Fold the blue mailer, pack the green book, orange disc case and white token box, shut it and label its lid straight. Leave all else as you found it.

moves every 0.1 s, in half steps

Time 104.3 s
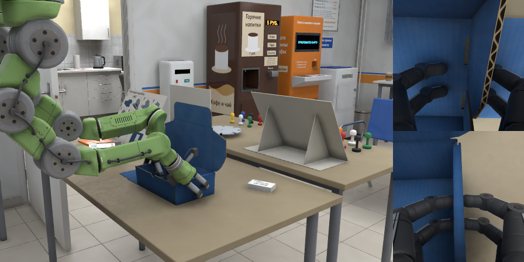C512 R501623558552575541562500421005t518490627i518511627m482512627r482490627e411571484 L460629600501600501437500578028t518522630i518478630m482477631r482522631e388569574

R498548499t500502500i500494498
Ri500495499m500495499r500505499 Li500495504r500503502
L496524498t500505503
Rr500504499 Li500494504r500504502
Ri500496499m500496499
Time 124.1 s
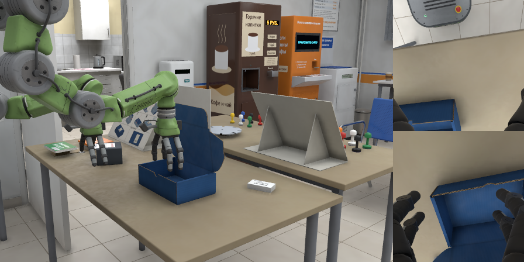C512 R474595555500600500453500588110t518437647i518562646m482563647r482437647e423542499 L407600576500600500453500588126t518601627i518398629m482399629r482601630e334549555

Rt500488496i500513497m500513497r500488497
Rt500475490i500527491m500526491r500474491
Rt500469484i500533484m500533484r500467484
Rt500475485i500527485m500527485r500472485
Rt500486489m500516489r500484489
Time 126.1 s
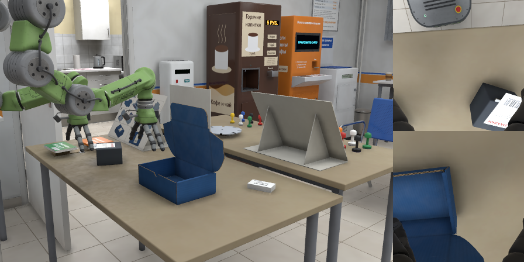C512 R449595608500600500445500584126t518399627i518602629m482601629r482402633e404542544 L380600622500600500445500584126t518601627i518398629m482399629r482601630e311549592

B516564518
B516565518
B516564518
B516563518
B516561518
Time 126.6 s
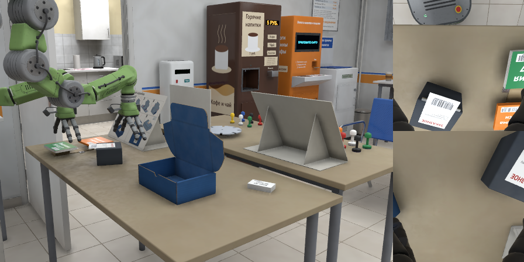C512 R425595647500600500439500580126t518399627i518602629m482601629r482402633e386542579 L356600656500600500440500580126t518601627i518398629m482399629r482601630e289549621

B515558517
B514554515
B513550514
B512545513
B510539511
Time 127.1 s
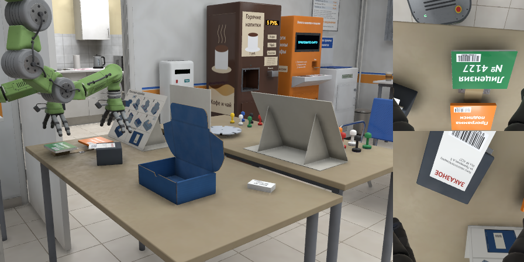C512 R407595674500600500435500576126t518399627i518602629m482601629r482402633e369542608 L337600680500600500436500577126t518601627i518398629m482399629r482601630e270549644

B509533509
B507526508
B505519506
B503511503
hold
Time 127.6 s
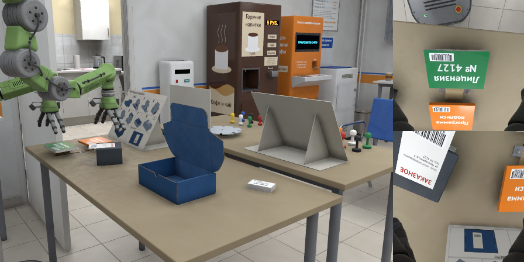C512 R397595688500600500433500575126t518399627i518602629m482601629r482402633e361542620 L327600692500600500434500575126t518601627i518398629m482399629r482601630e261549654

hold
hold
hold
hold
hold
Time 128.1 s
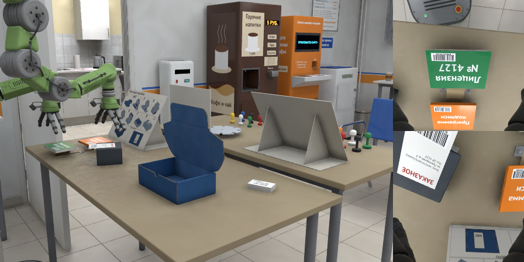C512 R398595687500600500433500575126t518399627i518602629m482601629r482402633e361542620 L327600691500600500434500575126t518601627i518398629m482399629r482601630e261549654

L516536518t500497503i500504503m500504503r500496503
L532572531t500495504i500506504m500506504r500494504
L530590526
L519588517t500496504i500505503m500505503r500495503
L507554505501498498500t500495504i500505503m500505502r500496502
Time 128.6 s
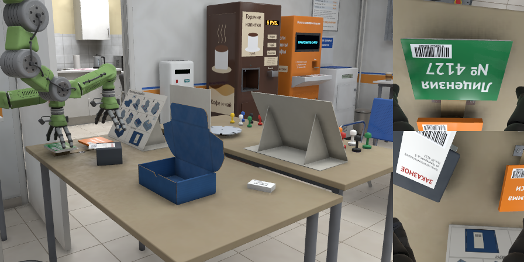C512 R398595688500600500433500575126t518399627i518602629m482601629r482402633e361542620 L333618697499600500434500575126t518596631i518404633m482405633r482595633e268554657

L498518499t500492505i500511506m500510506r500490506
Lt500497501i500501500m500501500r500499500
Li500500499m500499499r500500499
Lt500500501i500502502m500502502r500497502
Lt500498502m500504503
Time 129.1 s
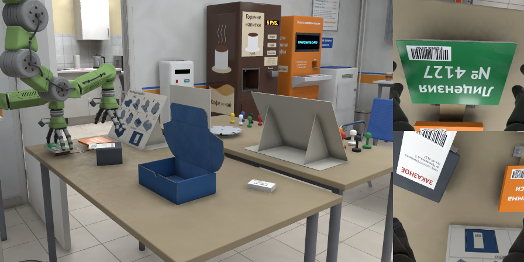C512 R397595687500600500433500575126t518399627i518602629m482601629r482402633e361542620 L333620697500600500433500574126t518591635i518410636m482410636r482589637e267554657

Lt500497503m500505504r500496503
Lt500496504i500505504m500505504r500496503
Lt500496503i500506504m500505503r500496503
Lt500495504i500506504m500506504
Lt500494504i500506504m500501501r500496503
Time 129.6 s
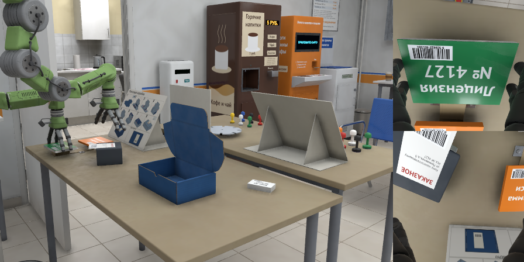C512 R397595687500600500433500575126t518399627i518602629m482601629r482402633e361542620 L333620697500600500433500574126t518585641i518417641m482417641r482583641e267554657

Lt500495503i500506503r500496503
Lt500495503i500506503m500499499r500495503
Lt500500499i500502501m500502501r500499500
Lt500496501i500509504m500509504r500493503
Lt500492503i500517506m500516507r500486505
Lt500488505i500522507m500519507r500481507
Li500520507
hold
Lm500516506
hold
R497500503t500503503i500497502m500497502r500499498 L500496500
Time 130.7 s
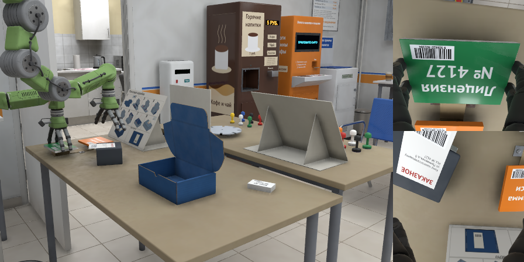C512 R397595687500600500433500575126t518399627i518602629m482601629r482402633e361542620 L333620697500600500433500574126t518581643i518420643m482420643r482580643e267554657

R484502517t500509507i500491505m500490505r500506501 L500476500
R470504535t500505505i500495503m500497502r500501499 L497450501
R457506553t500508505i500488508m500488508r500510505 L488432512
R449508567t500502501i500498501m500497502r500494495 L475424528
R445508572t500505504i500496502m500496502r500501499 L459434548
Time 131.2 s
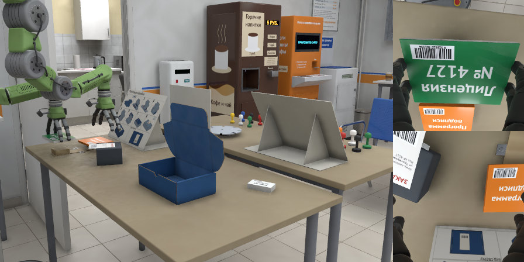C512 R389597699500600499433501575126t518409634i518591636m482590637r482408636e360542628 L331606701500600500433500575126t518581643i518421643m482420643r482580643e267552657

R443508571t500502502i500498501m500499500r500500499 L450450559
R444510569t500502502r500503501 L455466552
R445514570t500502502i500494504m500494504r500505503 L466476538
R450528563503500499500t500514507i500475510m500475510r500523510 L480488520
R456544555t500500501i500501500m500501500r500502502
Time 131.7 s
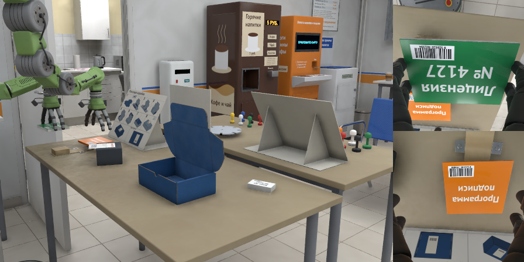C512 R374602718501600499433501575126t518414639i518583640m482582641r482414638e358539643 L321598712501600500433501575126t518581643i518421643m482420643r482580643e269549657

R468564538t500497498i500506497r500497499
R480576526m500513494 Lt500488504m500515505
R491568511i500505497
R497548501
R500526496
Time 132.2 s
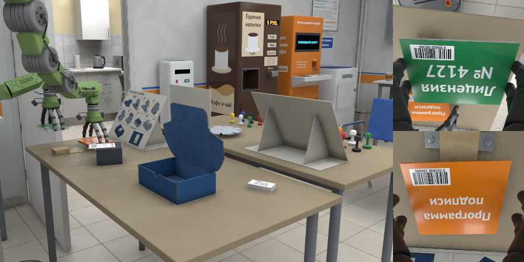C512 R369618725501600499434501575126t518411637i518588638m482589637r482412637e357538651 L321598713500600500433500574126t518580643i518420643m482420643r482580643e269549657

hold
hold
hold
L501498498
hold
R503500499
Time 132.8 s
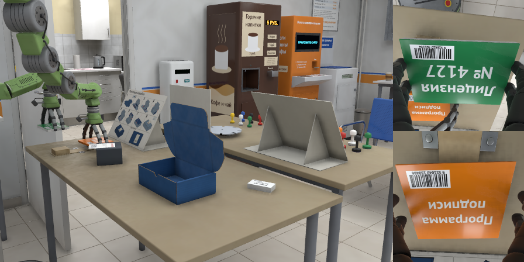C512 R369620725501600500433500575126t518411637i518589637m482589637r482411637e357539651 L321598712500600500433500574126t518580643i518420643m482420643r482580643e269549657

R503498497 L503496497
R502498496
hold
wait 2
Rt500504504i500494504m500494504r500505504
hold
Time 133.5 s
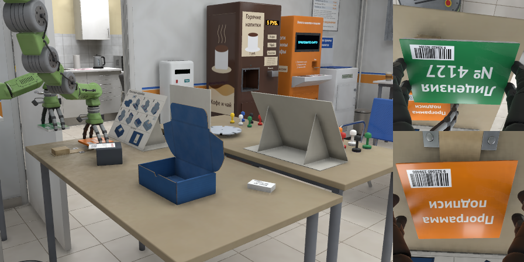C512 R369620725501600500433500575126t518412638i518588638m482588638r482412638e357539651 L321598712500600500433500574126t518580643i518420643m482420643r482580643e269549657

Rt500505504r500506504
Rt500507504i500495503m500495503r500507504
Rt500506503i500495503m500495503r500507504
Rt500505503 Lm500514505
Rt500503502i500496503m500496503r500505503
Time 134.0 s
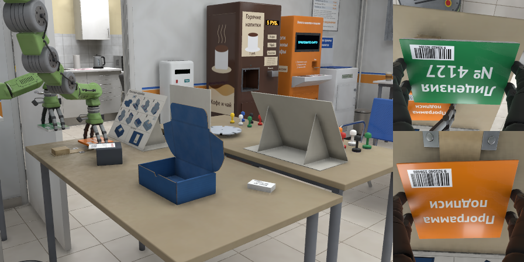C512 R369620725501600500433500575126t518421644i518580643m482580643r482421644e357539651 L321598712500600500433500574126t518580643i518420643m482420643r482580643e269549657

Rt500503501i500496502m500496502r500501500
Rt500499499i500499500m500499500r500502501
Rt500503501i500493503m500493503r500509504
Rt500509503i500486505m500486505r500517506
Rt500512504i500482506m500482506r500521506 Lt500487505
hold
Rm500482506
Rr500519506
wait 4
Re500506500
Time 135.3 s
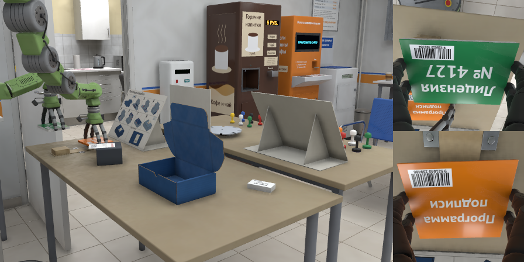C512 R369620725500600500433500575126t518423644i518577644m482578644r482423645e357539651 L321598712500600500433500574126t518580643i518420643m482420643r482580643e269549657

R501488498
R501460498
R502430495
R507406479
R518406458500502500500
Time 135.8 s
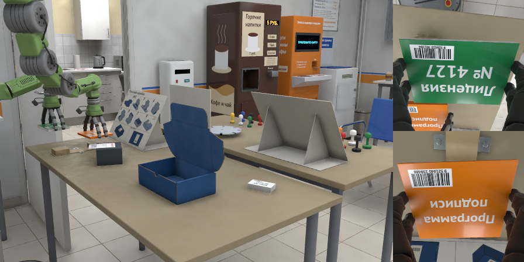C512 R370607723501600500433500575126t518423644i518577644m482578644r482423645e357540647 L321598713500600500433500574126t518580643i518420643m482420643r482580643e269549657

R534434427
R545464402497502501500e506530426 L508498492500502500500e502498501
R549482393497504501500 L526498485e508494508
R550490391 L544498475500502500500
R551496389498502499500 L560498467500504500500
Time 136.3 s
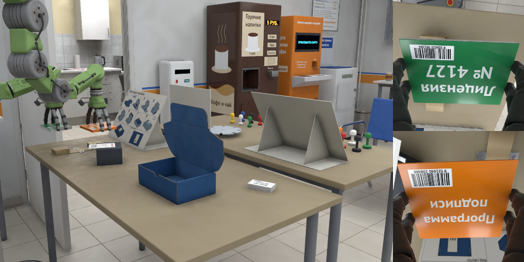C512 R381596699500600501435499576126t518423644i518577644m482578644r482423645e358545626 L327598710500600500434500575126t518580643i518420643m482420643r482580643e270549659

R549500388498504499500 L571498461500504500500
R547500387t500511504m500483505r500520506 L575496459
R543504386 L573496458501504498500
R541508387496502498500 L572496460
R541508387496504498500 L573496462498504499500
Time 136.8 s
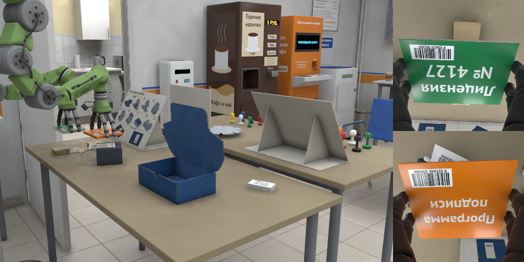C512 R393596672500600501437499577126t518423645i518577644m482578644r482423645e352548604 L345598700500600500437499577126t518580643i518420643m482420643r482580643e280549664

R541508387498504499500 L573496462498504499500
R536510393 L568496464499504497500
R528508416498502499500 L551496472
R518504444 L532496481501502498500
R506502472498502499500 L513498490
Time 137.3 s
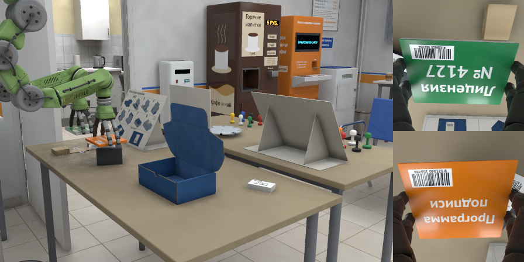C512 R402599646500600501439499579126t518423645i518577644m482578644r482423645e344547595 L362597691500600500439500579126t518580643i518420643m482420643r482580643e291548666

L501498498i500521507m500513505r500483506
hold
R498498499498500499500
hold
hold
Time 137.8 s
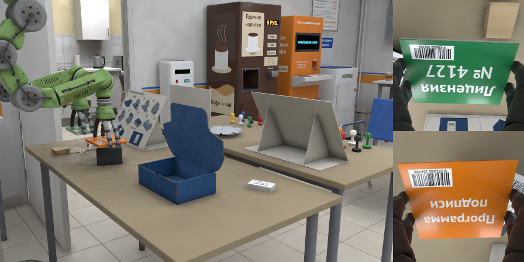C512 R403599644500600500439500579126t518423645i518577644m482578644r482423645e344547595 L363597691500600500439500579126t518580643i518420643m482420643r482580643e291548666

hold
hold
R496498500 L496498500
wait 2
L496498498
hold
Ri500485505
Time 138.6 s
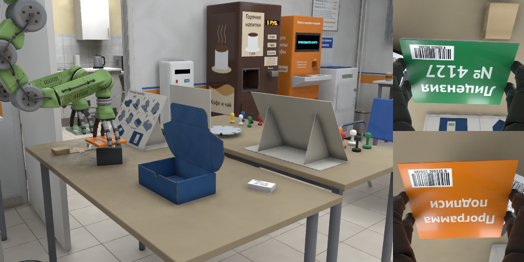C512 R403599644501600500439500579126t518423645i518577644m482578644r482423645e344547595 L363597691500600500439500579126t518580643i518420643m482420643r482580643e291548666

B500497500
B499493500
B498487500
B497481500
B496474500
